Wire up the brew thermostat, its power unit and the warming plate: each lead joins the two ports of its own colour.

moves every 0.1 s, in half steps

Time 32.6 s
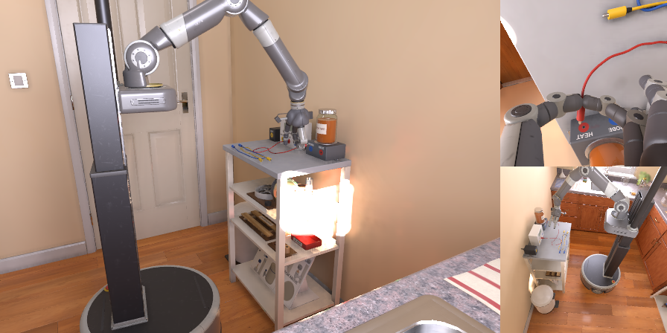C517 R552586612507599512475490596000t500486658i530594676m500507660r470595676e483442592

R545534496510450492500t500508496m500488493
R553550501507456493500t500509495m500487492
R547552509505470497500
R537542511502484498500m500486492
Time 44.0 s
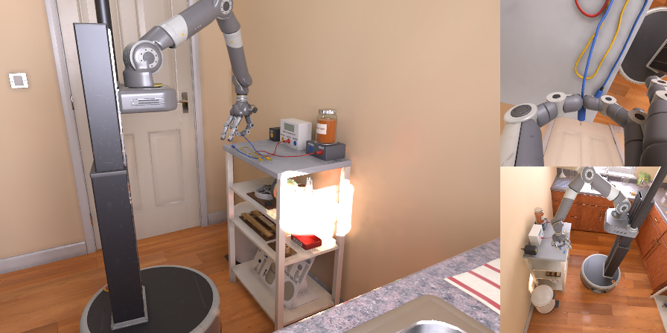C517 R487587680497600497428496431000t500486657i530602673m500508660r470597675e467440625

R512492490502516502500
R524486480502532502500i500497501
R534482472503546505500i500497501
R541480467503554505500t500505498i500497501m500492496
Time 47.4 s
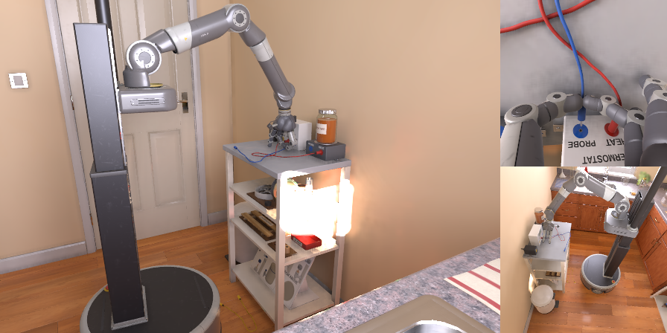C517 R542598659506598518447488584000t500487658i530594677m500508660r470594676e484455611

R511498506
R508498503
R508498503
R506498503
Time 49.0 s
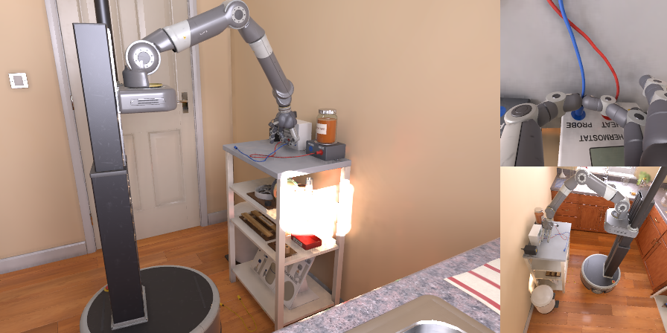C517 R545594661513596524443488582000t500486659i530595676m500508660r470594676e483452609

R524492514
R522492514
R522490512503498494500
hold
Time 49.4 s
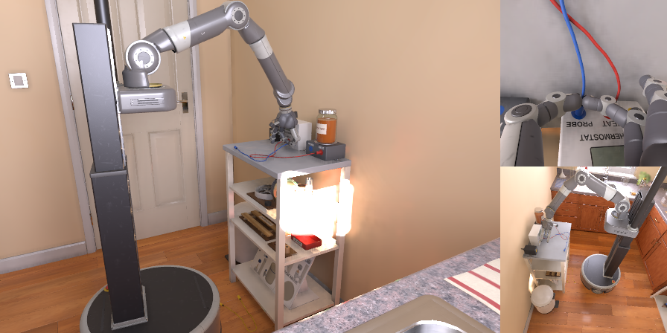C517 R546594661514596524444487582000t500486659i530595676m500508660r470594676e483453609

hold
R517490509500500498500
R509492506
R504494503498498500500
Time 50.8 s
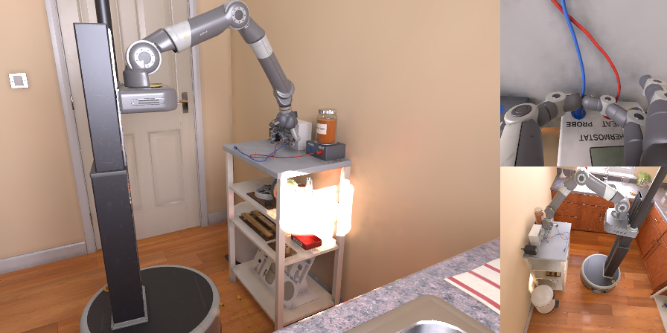C517 R546594661513596523443488581000t500486660i530595676m500508660r470594676e483452609

Rt500498498i500517491m500504499r500522487
Rt500495498i500522487m500509500r500521487
Rt500495499i500517488m500510502r500515490
Ri500513490m500507501r500510493
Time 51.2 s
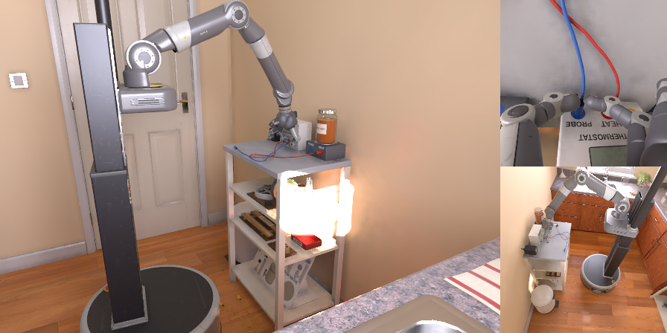C517 R545594661513596523443488581009t500482658i530617663m500515660r470617663e483452609

Rm500502500r500507494
hold
R496490497t500498500m500502500
R485468493500498502500i500501499r500503497
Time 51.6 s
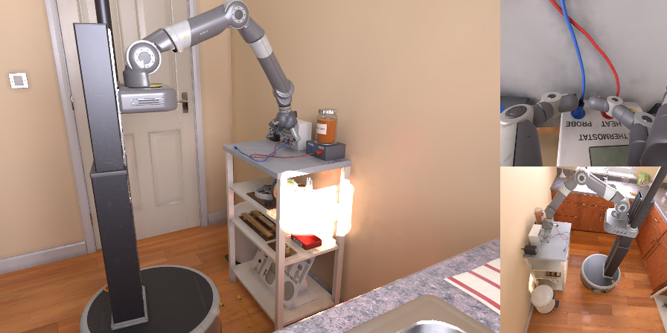C517 R545593661514596523443488581014t500480658i530624658m500517660r470620661e482451609

R465448494498488502500m500502500r500503497
R437440501495472503500r500503497
R415446509493456505500
R404456515489444506500r500503497
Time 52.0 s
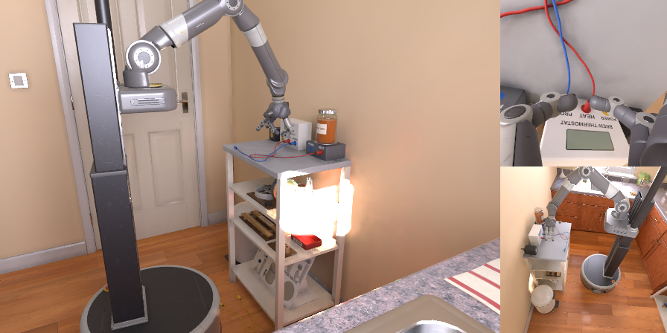C517 R532581661507597523428489569017t500479658i530625657m500519660r470618663e477439606

R399468518487436506500r500503497
R394482521487434504500
R392494521487434502500
R392506521486434501500e469484539
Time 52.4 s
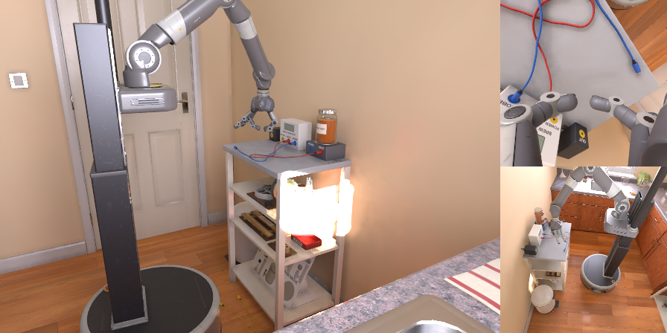C517 R510577665497599514404493528017t500479658i530625657m500519660r470616665e471432608

R392516521486436499500r500506495
R392524521486438497500
R401528517488442498500
R420526514491452496500r500505496
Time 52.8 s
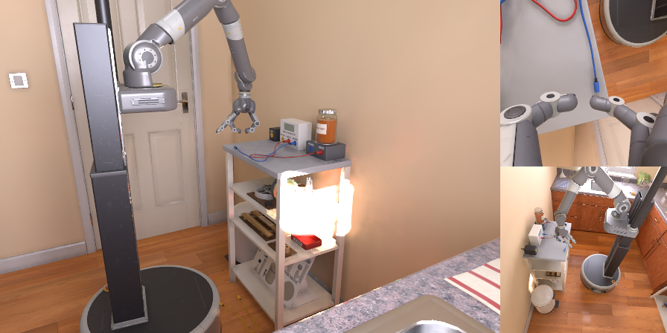C517 R487582669495600502402495481017t500479658i530625657m500519660r470618663e463431618

R445520510494468497500r500505496
R473510505498486500500r500505496
Rr500504496
R502500498500500500500
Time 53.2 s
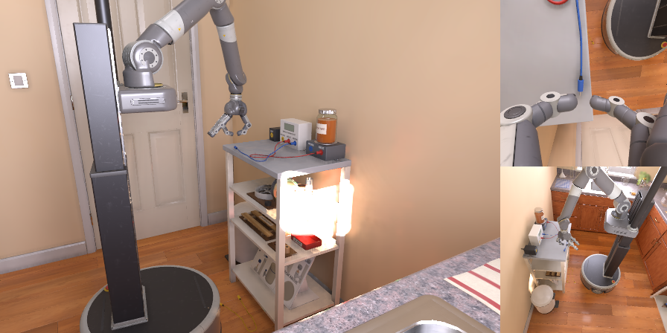C517 R479584670496600499406496467017t500479658i530625657m500519660r470623659e461431623

Rr500503497
hold
R500508498r500505496
R501528492
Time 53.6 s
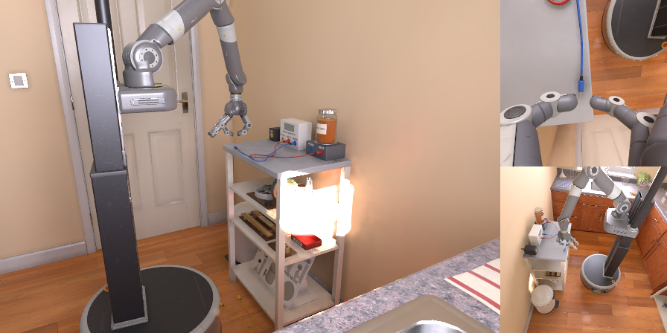C517 R479584670496600499406496467017t500479658i530625657m500519660r470622659e461432623

R504548491r500502498
R504564491
R504566491
R503552494500498500500
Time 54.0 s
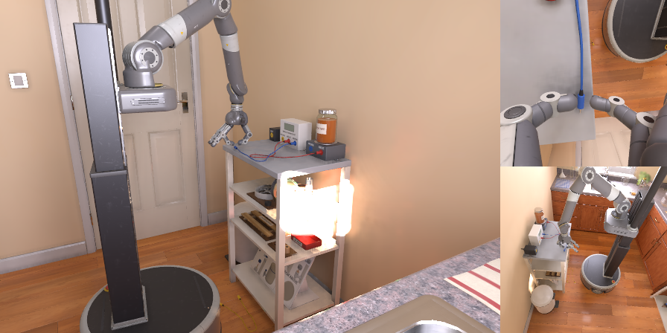C517 R480598668496600499406496467017t500479658i530625657m500519660r470625657e465441627

R500532498
R498514498500500500500
R500504500
Rt500502501m500498500
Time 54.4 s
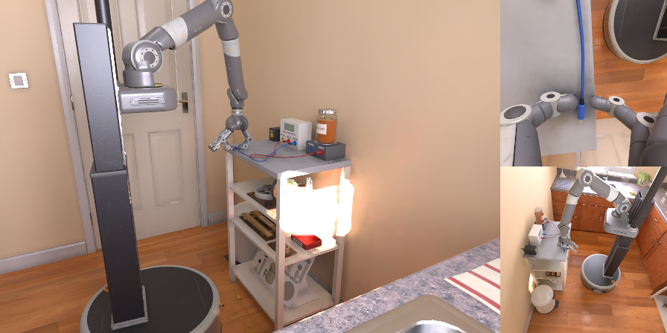C517 R480602668496600499406496467017t500479657i530625657m500519660r470625657e467444629

Rt500504501m500495500
hold
Rt500503501m500495500
Rt500503501m500495500
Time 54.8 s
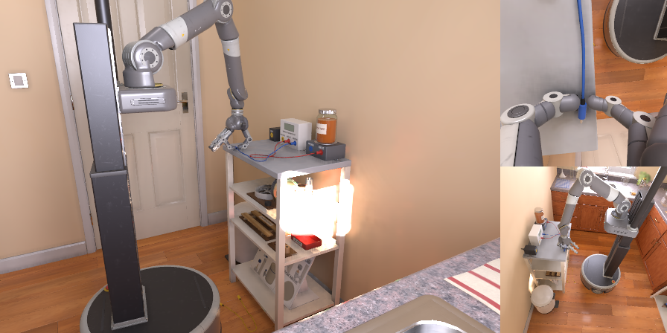C517 R480602668496600499406496467009t500483657i530625657m500515660r470625657e466444629

Rt500503501m500495500
Rt500503500m500495500
Rt500500501m500498500
Rt500501499i500498502m500496497r500498502
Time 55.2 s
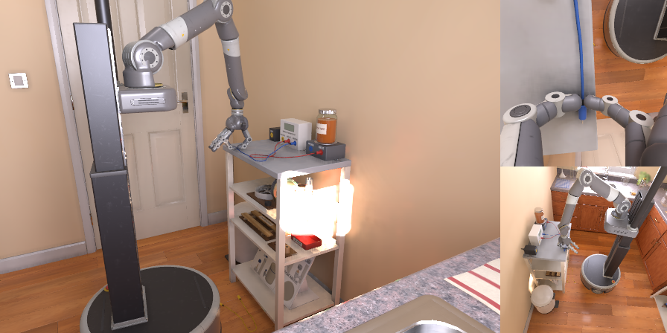C517 R480602668496600499406496467002t500485658i530625657m500510661r470625657e466444629

Rt500504497i500494505m500492494r500493506
Rt500507496i500493506m500488492
R500492498i500492506m500488493r500492506
R500480498i500492506m500489495r500492506
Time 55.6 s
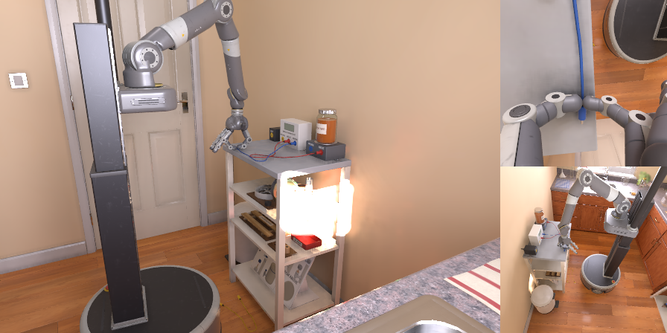C517 R480602667496600498406496467000t500486657i530618663m500508658r470618663e466444628

R500462500t500504498i500492506m500493497r500492506e486470489
R498446500t500502500i500492505m500497499r500492505
R498440502i500496502m500496499r500497502
R500446500
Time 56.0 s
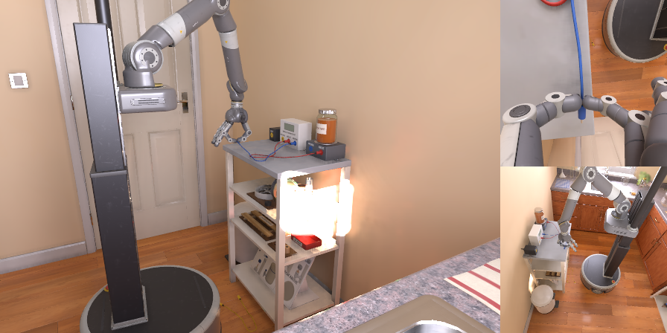C517 R480591668496600499406496467000t500485658i530608669m500508659r470608669e463436625

R500466498t500503499i500503498r500503498
hold
Rt500504498m500495497r500501499
R502500502i500499500m500494497r500499500
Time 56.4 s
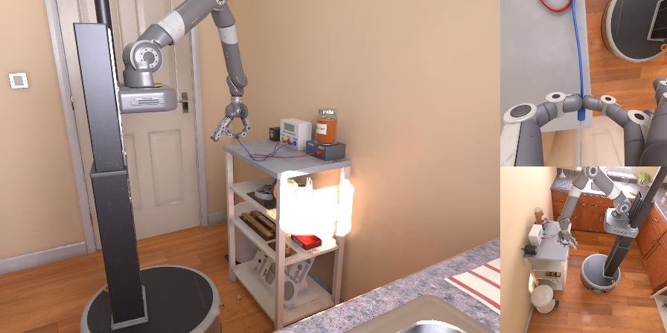C517 R480587667496600498406496467000t500486658i530611668m500508660r470611668e462433622

R502498500t500505498i500498502m500493496r500498501
R514486488502510502500i500497502m500492495r500497502
R533472475501522504500t500506497i500496503m500491495r500496503
R552458459503532505500i500496502r500495503
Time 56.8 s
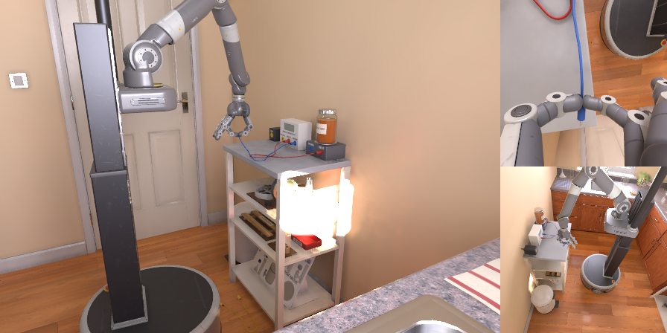C517 R482585666495600499404495472000t500486658i530608669m500508660r470608669e463431618

R564452449505540507500t500507497i500495503m500489494r500495503
R571454444505546507500t500507496i500495503m500488493r500495503
R576460441507548507500i500495503r500495502
R578472439507550507500t500508495i500495502m500487492r500495502
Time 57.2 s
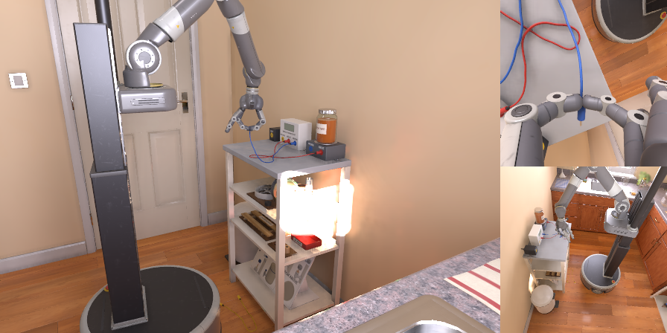C517 R499574654491599506401490507000t500487658i530602673m500508660r470601673e467426603

R579484435507552505500i500496502m500486491r500496502e520502447
R581498435507554505500i500496502r500496502e523508451
R581510437509554504500e529518450
R579522437510550502500
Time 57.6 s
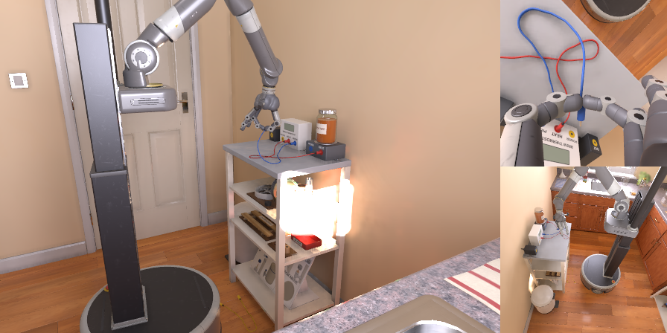C517 R517573640491598516412484545000t500487658i530597675m500508660r470596675e473428592

R577530437510550502500i500498501m500486492r500498501
R574540448508546501500
R574548461506540499500
R573554477504532499500
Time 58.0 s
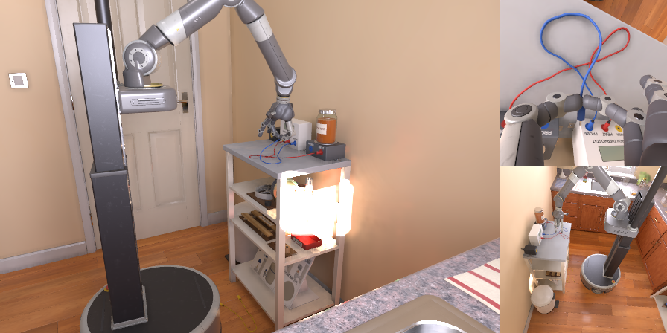C517 R534581629496597524433480572000t500487658i530596676m500508660r470595676e481437583

R569556490502524498500
R565556500500518498500
R562554507500514498500
R553546510500510498500
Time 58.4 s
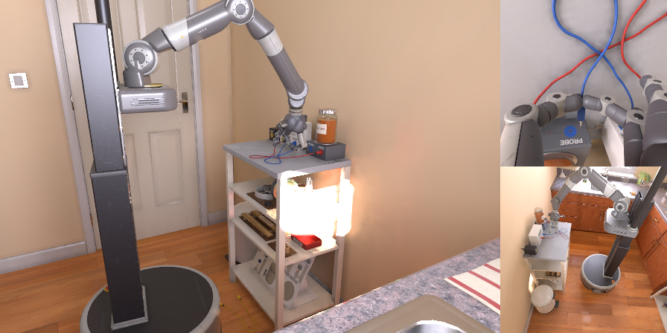C517 R548593628500597525445479581000t500487658i530595676m500508660r470595676e489452584

R541536509501508496500
R523520506
R508506503
hold
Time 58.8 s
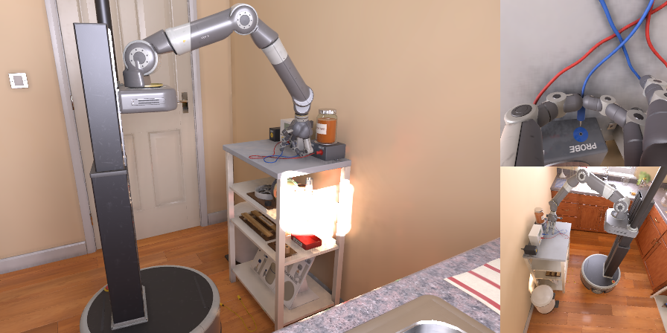C517 R554599629502597526448479583000t500487658i530595676m500508660r470595676e492459586

R500498502500500500500
hold
R500500500
hold
R506500503
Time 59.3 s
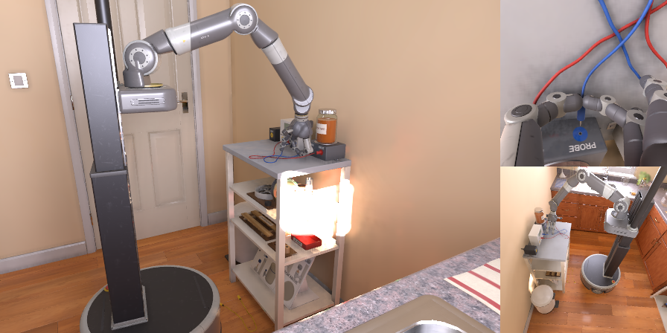C517 R554598629502597526448479583000t500487658i530595676m500508660r470595676e492458586

R511500508
R514498511
R514498511
R513498508
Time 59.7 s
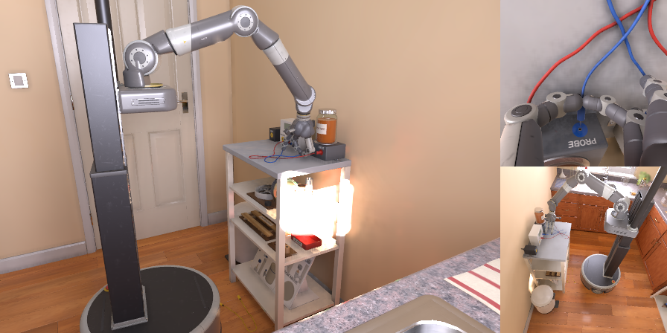C517 R557598631502597526448479583000t500487658i530595676m500508660r470595676e492460587

R507500505
R508498503
R508498503
R504494503501500496500
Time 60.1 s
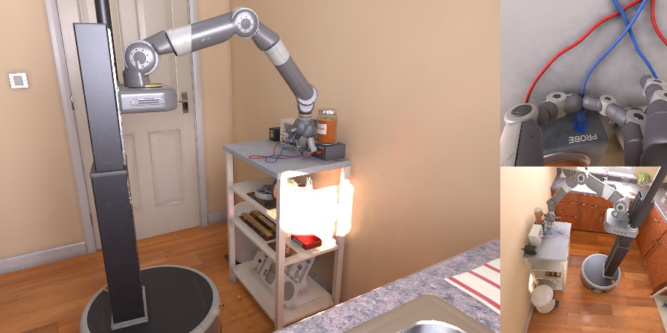C517 R559598632502597526448479583000t500487658i530595676m500507660r470595676e492462588

R502490502503498494500
R502484502503496492500
R504482501505496493500
R504482501505498493500t500510494i500499500
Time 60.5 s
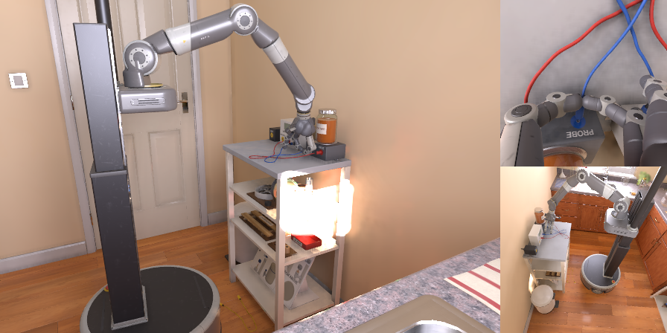C517 R559596632505596528446479581000t500486659i530595676m500507660r470595676e492459585

R504480501506498491500
R508484503
R509492504503500496500
R513496506
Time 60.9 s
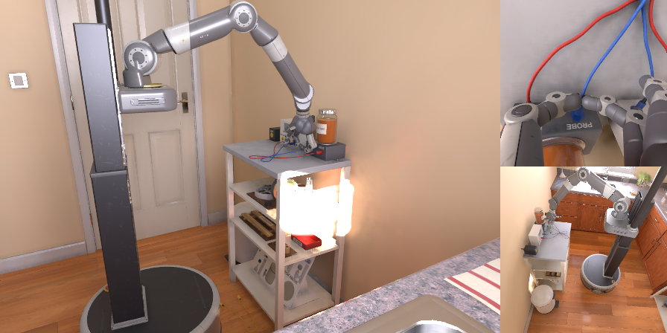C517 R559594633509595531444479580000t500486660i530594676m500507660r470595676e491457583

R515494507501500496500
R519492509
R519494509503500496500e501502508
R519492509503500494500e501502504
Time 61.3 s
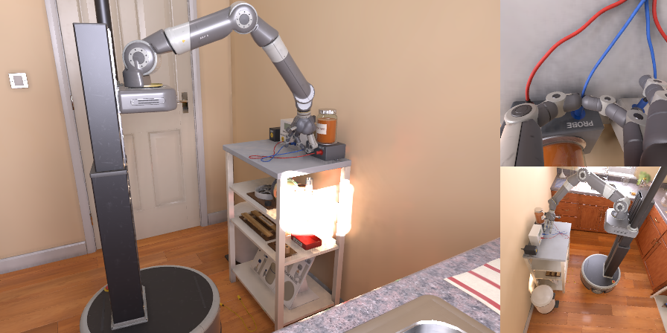C517 R560594633509595531445479581000t500486660i530594676m500507660r470595676e492458584

R522492512
R524492513
hold
hold
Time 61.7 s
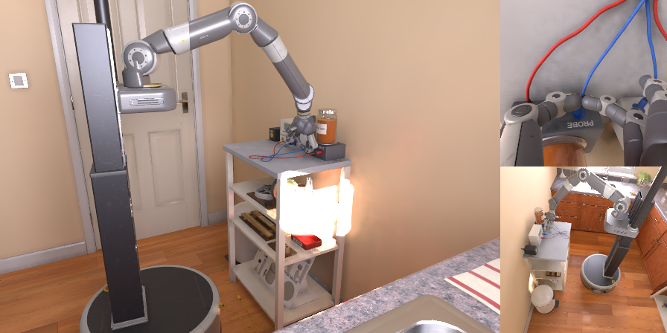C517 R561594633510594531445479581000t500486660i530594676m500507660r470595676e492458584

R517492509501498496500
R511494506500498498500
R504494503498498500500
R498496500
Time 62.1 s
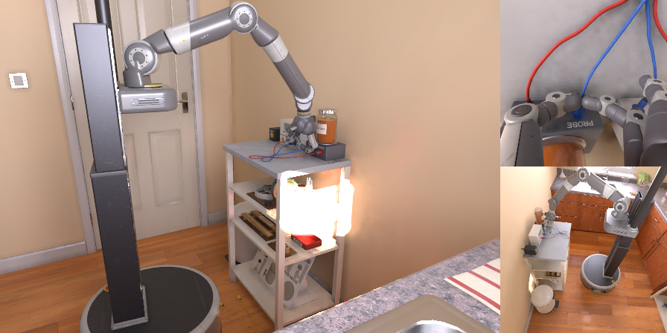C517 R561594633509595531444479580000t500485660i530594676m500507660r470595676e492457584

hold
hold
R500498500500500500500
hold
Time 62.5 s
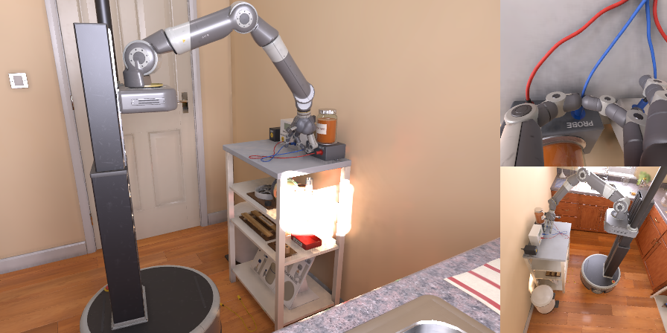C517 R560594633509595530444479580000t500485660i530594676m500507660r470595676e491457584

hold
hold
R500500500500500500500
hold
hold
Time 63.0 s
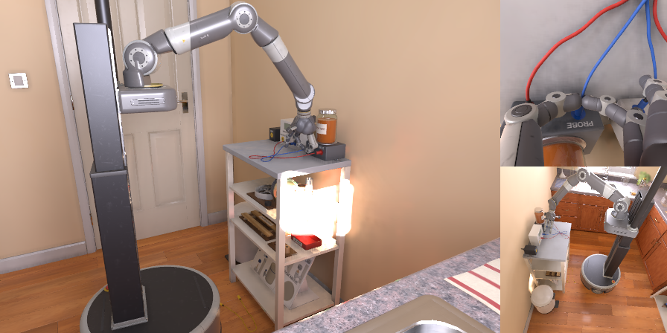C517 R560594633509595530444479580000t500486660i530594676m500507660r470595676e491457584

hold
Rm500486492
Rt500509494i500504498m500489493r500504498
Rt500503496i500515492m500498497r500515492
Rt500497498i500520489m500507499r500521488
Rt500495498i500522486m500510500r500521486
Rt500495499i500517487m500510501r500517487
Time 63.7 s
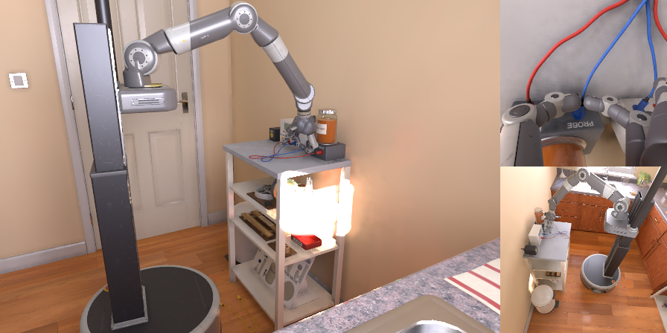C517 R561594633509595530444479580005t500483658i530615665m500512659r470614665e491457584

Rt500497500m500505501r500510492
hold
hold
R492484497t500496500m500503500
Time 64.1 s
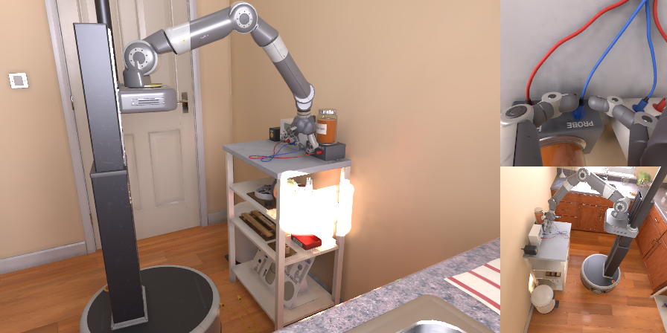C517 R560594633509595530444479580013t500481658i530624657m500517660r470625657e491457584

R481462492
R459446491496502501500t500497500
R434444494487504506500
R416446503480504509500m500501500
